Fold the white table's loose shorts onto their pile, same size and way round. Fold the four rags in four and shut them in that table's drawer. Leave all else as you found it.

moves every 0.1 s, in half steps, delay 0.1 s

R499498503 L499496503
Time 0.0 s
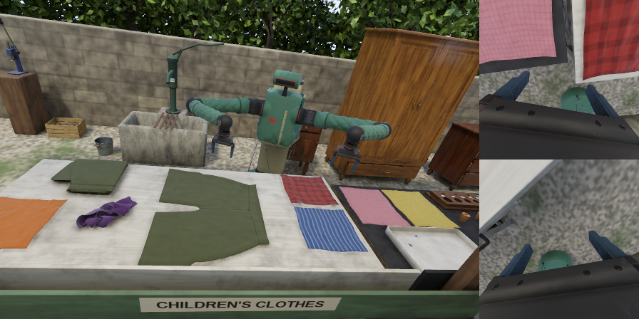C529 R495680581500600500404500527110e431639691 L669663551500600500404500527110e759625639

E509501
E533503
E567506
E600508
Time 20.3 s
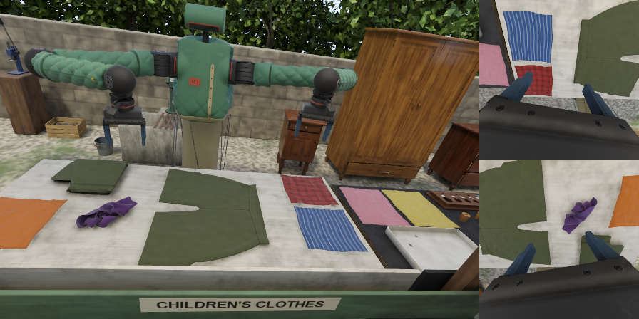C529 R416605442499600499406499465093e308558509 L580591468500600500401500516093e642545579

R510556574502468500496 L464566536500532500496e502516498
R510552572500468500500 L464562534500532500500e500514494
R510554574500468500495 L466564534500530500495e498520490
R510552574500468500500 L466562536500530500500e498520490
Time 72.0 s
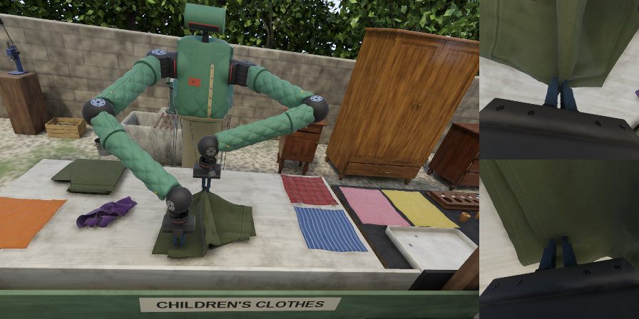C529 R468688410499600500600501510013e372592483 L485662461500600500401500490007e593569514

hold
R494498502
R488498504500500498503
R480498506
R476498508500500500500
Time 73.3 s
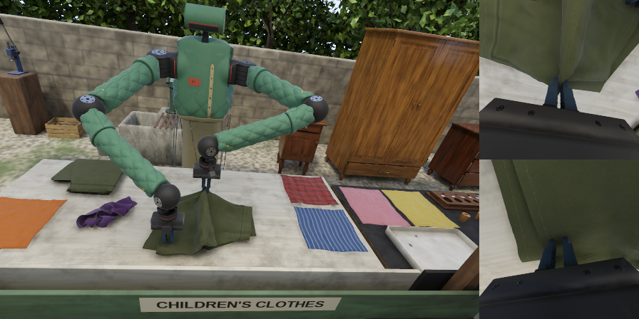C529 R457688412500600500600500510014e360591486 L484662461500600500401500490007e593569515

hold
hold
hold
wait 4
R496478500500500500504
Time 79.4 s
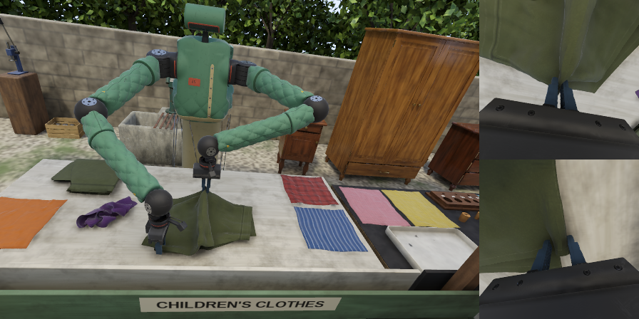C529 R453688404500600500501500400023e362593486 L484662461500600500401500490007e593569515

R498498510500500500493
R498498510
R496498510500500500493
R496496512500500500493
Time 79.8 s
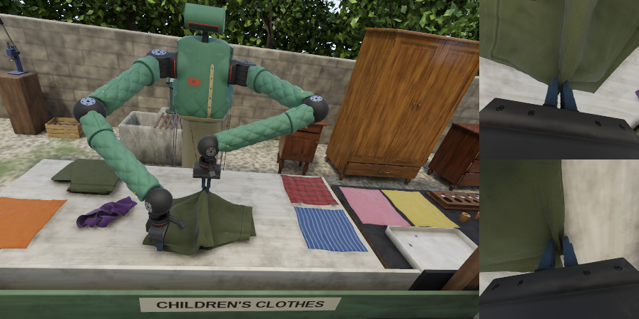C529 R452688405500600500501500400007e361593486 L484662461500600500401500490007e593569514

R498498514500500500495
R498498512
R498498506
hold
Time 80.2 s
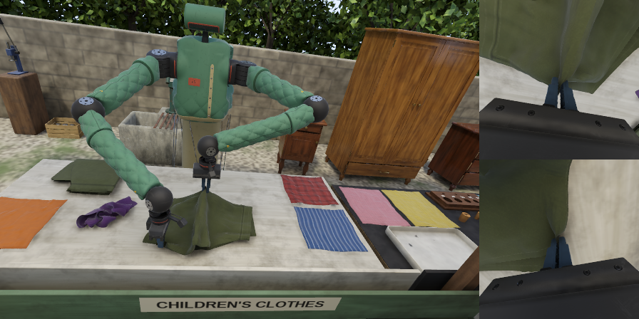C529 R452688407500600500501500400003e360593486 L484662461500600500401500490007e593569515

hold
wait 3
R498488502
R496478504
R492472506500502500500
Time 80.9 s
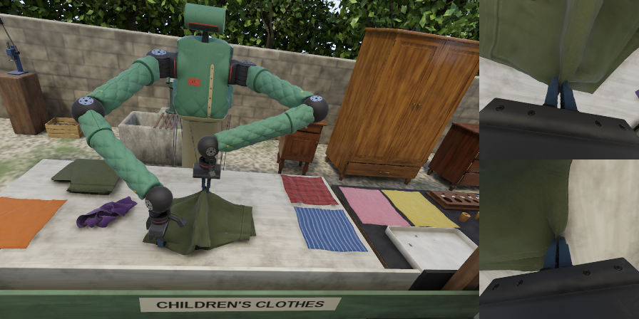C529 R452687407500600500501500400003e359592486 L484662461500600500401500490007e593569514

R490472510500504500500
R488480512500506498500
R484490514500506498500
R478496518500508500500e494502502
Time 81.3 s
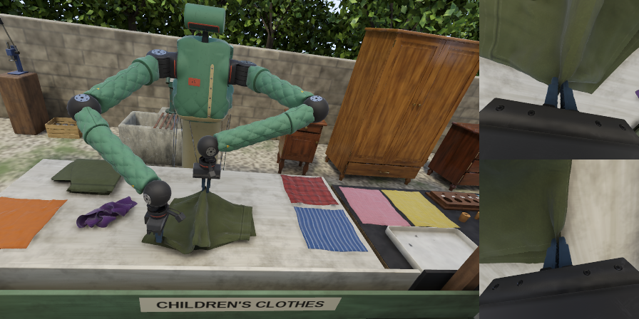C529 R449683409500600500498500400003e354591487 L484662461500600500401500490007e593569514

R474496520500510500500
R474496522500510500500
R474500520500510500500
R480506518500508500500
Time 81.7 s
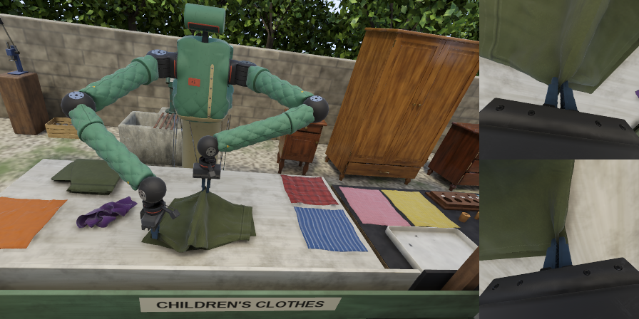C529 R444683413500600500491500400003e348589489 L484662461500600500401500490007e593569515

R484510514502506500500
R488514510500506500500
R492512506
R496506506
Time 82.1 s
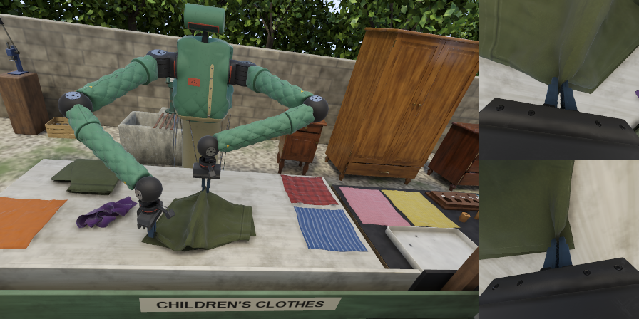C529 R441686415500600500486500401003e345591491 L484662461500600500401500490007e593569514

R500502504
hold
hold
hold
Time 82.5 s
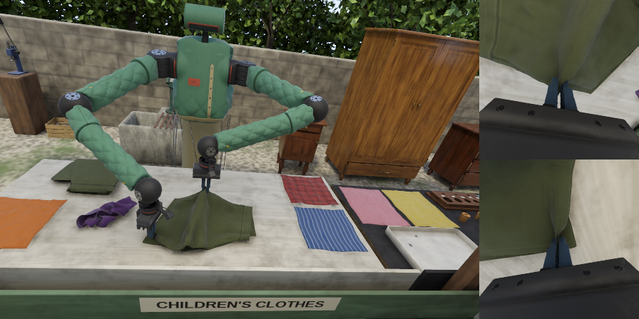C529 R440687416500600500486500401003e345591491 L484662461500600500401500490007e593569514

hold
hold
R502496500
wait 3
R498496494500502500533
R498494482500502500537
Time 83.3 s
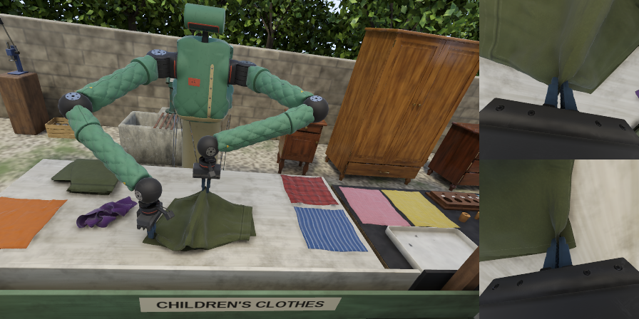C529 R441687415500600500486500401003e345591491 L484662461500600500401500490007e593569514

R496498468
R494500458500498500520
R494488462500496500500e540500486
R496472472500494500506
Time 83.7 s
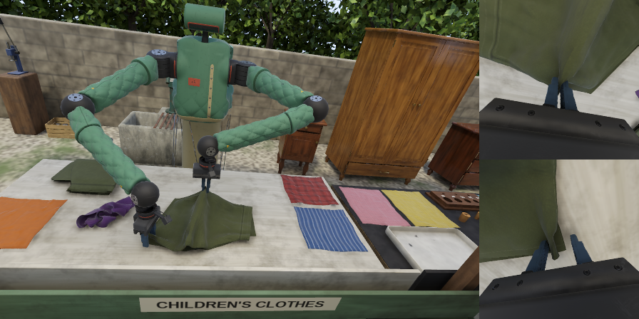C529 R440687409501600500486500401044e349592490 L484662461500600500401500490007e593569514

R498460486498486502500
R502456496500478500506
R508456498500472500500
R514458500500470500507
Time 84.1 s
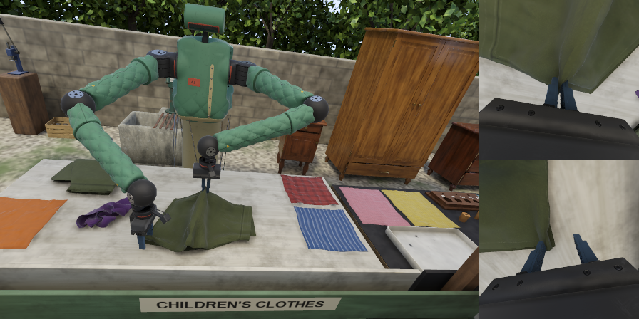C529 R440679404500600501499501400056e350587488 L484662461500600500401500490007e593569515

R522460502500468500500
R524462502500466500507
R528466504500466500500
R530468504500468500507e540490486
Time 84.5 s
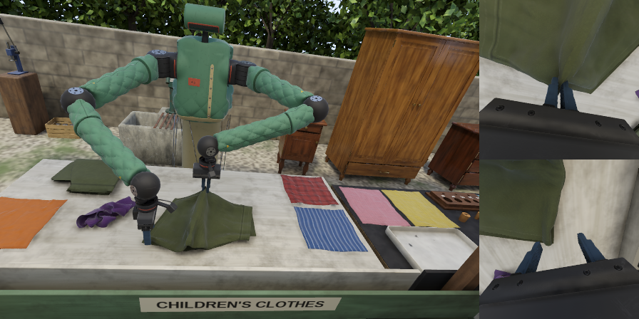C529 R444671404500600500523500403070e352584486 L484662461500600500401500490007e593569515

R532472506500468500500
R532476506498468500504
R530484506500466500500
R528488504500466500500
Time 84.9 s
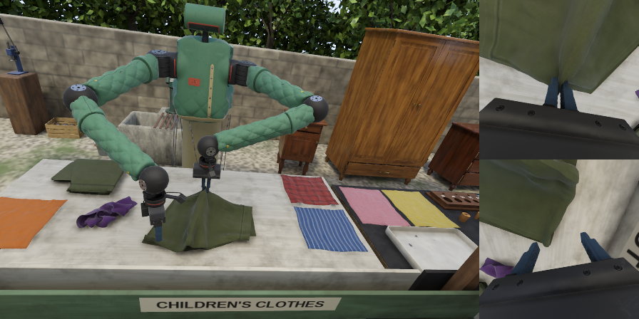C529 R451666405500600500546500411081e357581485 L484662461500600500401500490007e593569514

R530490506500466500500
R530492506500468500505
R530492506500468500500
R530492506500468500500e542504492
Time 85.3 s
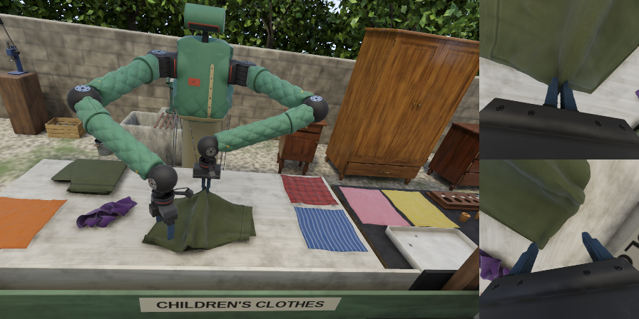C529 R458665405500600501567501426086e362581483 L484662461500600500401500490007e593569514

R530492506498468500500e544504490
R530492506498466500504e542508492
R532494508500468500500e546510492
R534494508500468500500e548510492
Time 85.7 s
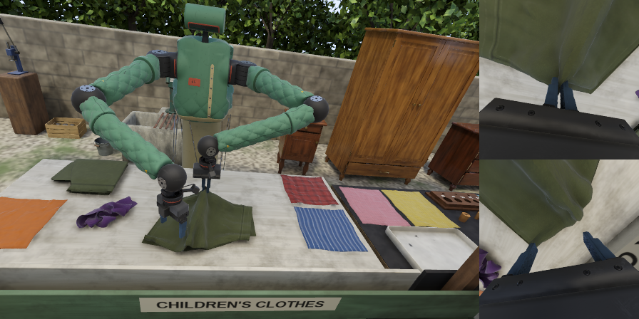C529 R465664406500600500584500445090e367580482 L484662461500600500401500490007e593569515

R534494508500466500500e546512494
R532496510500466498505e546512492
R536494510500468498500
R534494510500468500500
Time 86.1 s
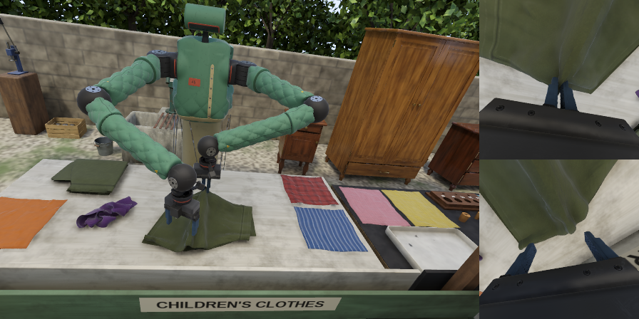C529 R473664408500600500595500468095e373579481 L485662461500600500401500490007e593569515

R536496510500468500500
R538496510500468500504
R538496510500468500500
R538496512500468500500
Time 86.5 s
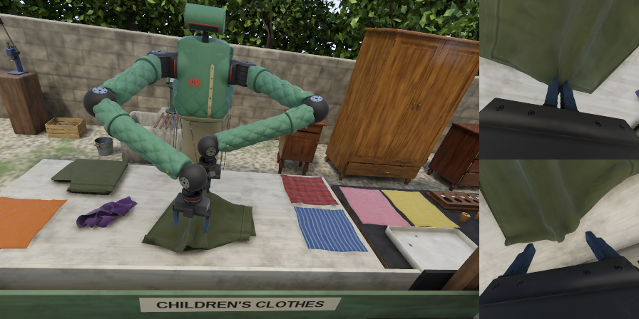C529 R481663409500600500600500492099e380580480 L485662461500600500401500490007e593569515

R530496510500474500500
R518496506498482500500
R510496506498490498500
R502496504
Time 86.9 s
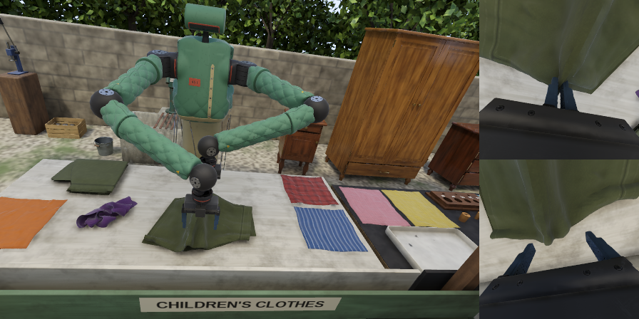C529 R487663410499600500600501508099e383580480 L485662461500600500401500490007e593569514

R496496502500500500500
hold
R498498502500500500497
R490506506500506500497e514508500
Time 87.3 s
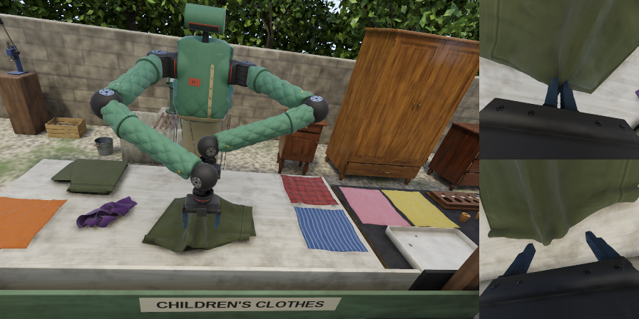C529 R487663411500600500600500510099e383581480 L485662461500600500401500490007e593569514

R480516512500512500500
R472526516500518500496
R472536518500522498492
R478542512500518500500
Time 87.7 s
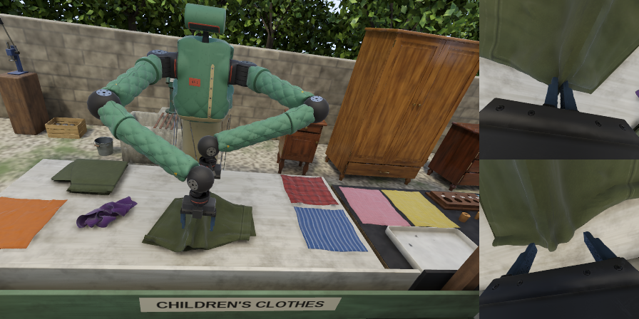C529 R483669413500600500600500497088e378583481 L485662461500600500401500490007e593569514

R486546510500510500496
R494548508500504500500
R494546506
R496540506e526530504
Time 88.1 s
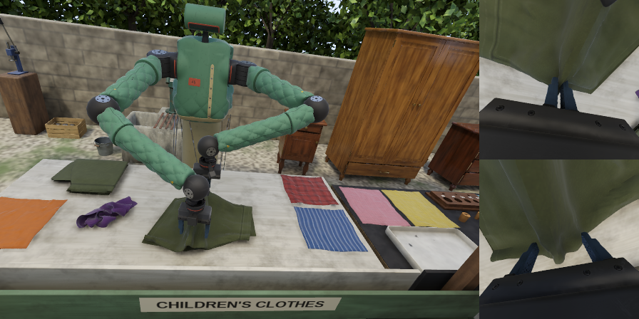C529 R481680415500600500600500493084e378589482 L485662461500600500401500490007e593569515

R498526504e526522502
R498512502e522516502
R498502502500500500497
hold
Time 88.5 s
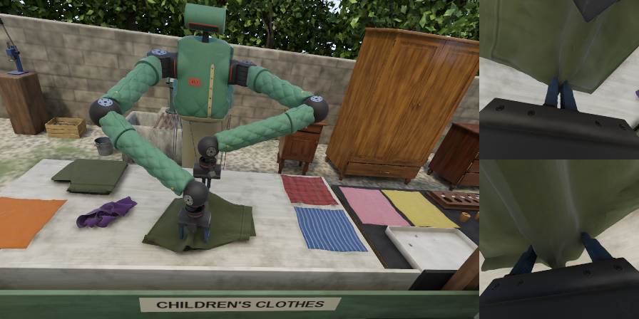C529 R481684415500600500600500493084e379590482 L485662461500600500401500490007e593569514

hold
hold
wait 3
R494496502
hold
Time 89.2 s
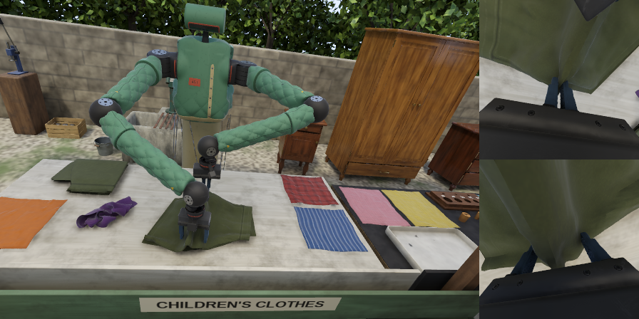C529 R481684415500600500600500493081e379590482 L485662461500600500401500490007e593569514

hold
hold
R500502504
R498506504
R498508502
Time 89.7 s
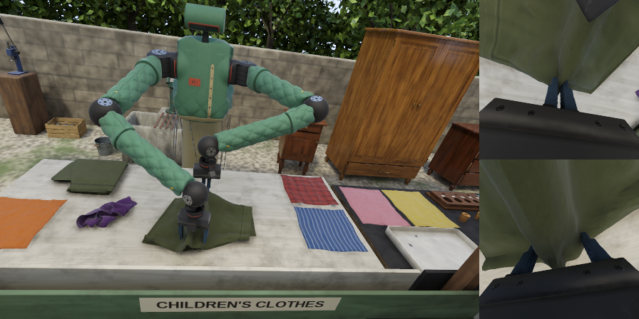C529 R481685415500600500600500493081e379591482 L485662461500600500401500490007e593569514

R498510502
R498512502
R496512502
R498508502
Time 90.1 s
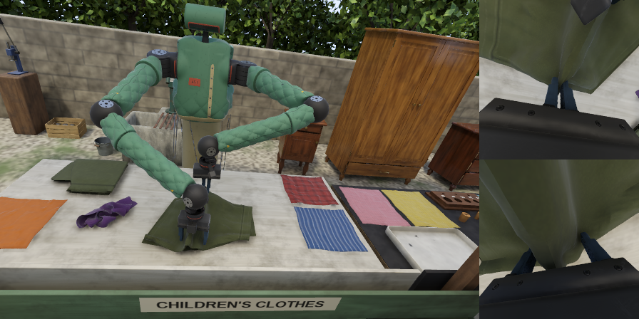C529 R480688415500600500600500493081e380592482 L485662461500600500401500490007e593569514

R498506502
hold
hold
hold
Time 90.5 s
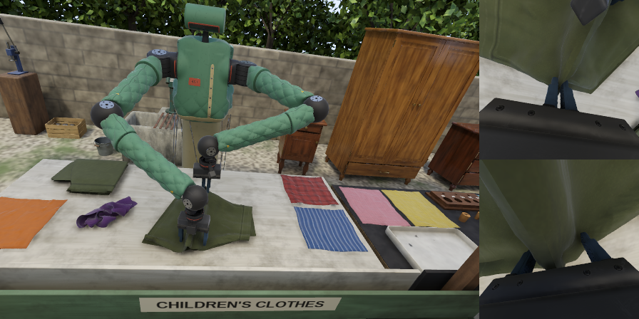C529 R480688415500600500600500493081e380593482 L485662461500600500401500490007e593569514

hold
R498506502
R498506502500500500493
hold
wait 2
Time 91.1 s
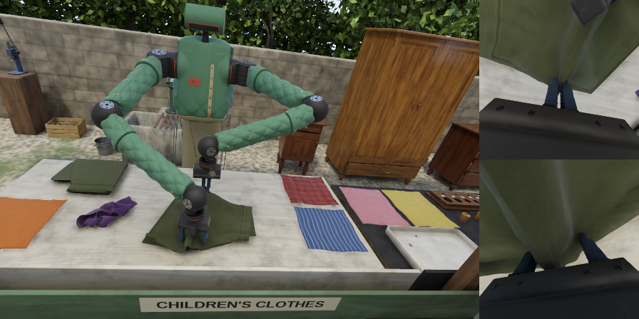C529 R481689415500600500600500493074e380593483 L485662461500600500401500490007e593569514

R496506500500500500494
hold
R496506500498500500493
hold
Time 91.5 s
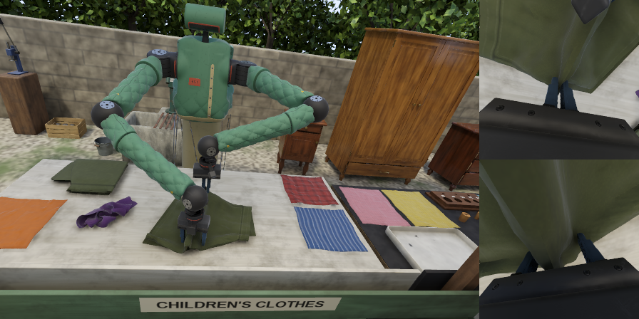C529 R480689414500600500600500493062e380593483 L485662461500600500401500490007e593569514

R496506500500500500494
hold
R498506500500500500493
hold
